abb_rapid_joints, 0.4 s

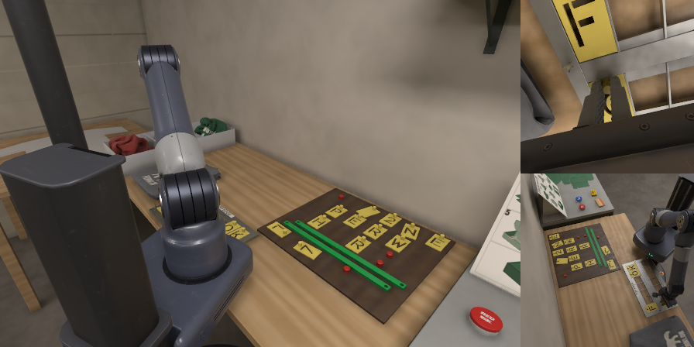R joints -48 54 90 3 34 69, 360 345 32, 0 4 -100, -41 -91 -4, 11. Torso joints 549. Base. Camera -352 -372 625, 80 40 -45, 44 -90 -1
MoveAbsJ [-48.0,53.6,90.2,3.3,34.4,69.5], vmax, fine, tool0;
g_MoveTo 11.0;
Set_torso [549.4];
Set_base [0.0,0.0,0.0];

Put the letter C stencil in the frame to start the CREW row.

MoveAbsJ [-49.4,54.8,88.1,-1.8,37.7,75.1], vmax, fine, tool0;
g_MoveTo 7.0;
Set_base [-0.1,0.1,0.0];
